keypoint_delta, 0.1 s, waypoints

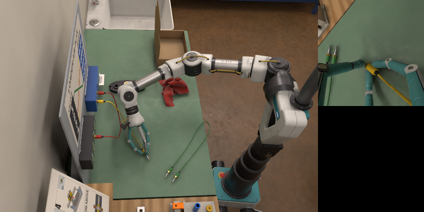R 27 1297 666, 31 75 -59, -35 66 66, 15, tips 0 -20 200, 11 2 199, -10 1 199. Camera 1314, 6 81 59, 100 -7 0

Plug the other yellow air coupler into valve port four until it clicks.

R511445506467508497482489480t500500499i483496494m517499494
